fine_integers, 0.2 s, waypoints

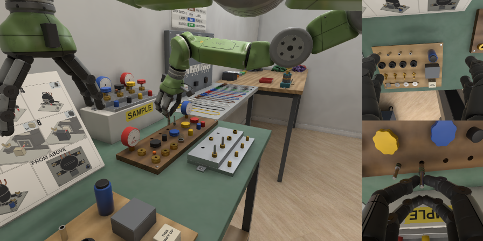R 655 -112 72, 35 1 -94, -1 100 0, 2, tips 18 -9 146, 18 8 146, -18 5 145, -18 -6 145. L 530 323 213, 0 0 -100, 0 -100 0, 126, tips 18 74 147, 18 -74 147, -18 -74 147, -18 74 147. Base. Camera 156 473 323, 55 -76 -35, -81 -59 0
65538,-11220,7154,-89,27871,75,155,1842,-950,14597,1842,805,14621,-1842,542,14515,-1842,-558,14508,52958,32342,21286,-31414,-3,45,12610,1842,7401,14657,1842,-7408,14653,-1842,-7408,14653,-1842,7408,14653,0,0,0

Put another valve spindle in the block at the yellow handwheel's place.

57522,-12082,9154,-150,27916,76,0,1842,147,14116,1842,-811,13831,-1842,-837,13816,-1842,819,13810,52907,32364,21297,-31406,-3,16,12610,1842,7401,14657,1842,-7408,14653,-1842,-7408,14653,-1842,7408,14653,25,-28,-3
